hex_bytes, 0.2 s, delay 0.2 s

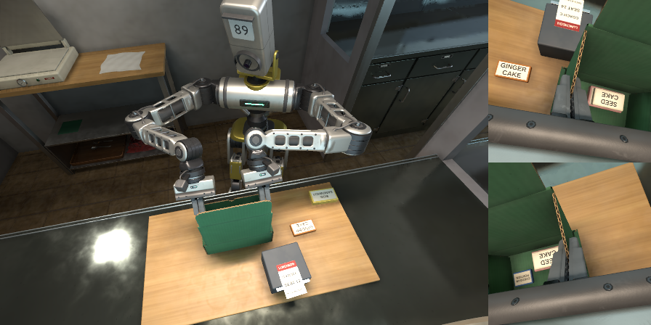R -154 631 301, 9 78 -61, -99 0 -14, 2. L 42 631 339, 14 78 -60, -97 0 -23, 2. Base. Camera 1731, -3 78 63, 100 4 0

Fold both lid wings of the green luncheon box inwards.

7388097E780D9A580FFFA7387F97E97F69A47EAFFF800800800
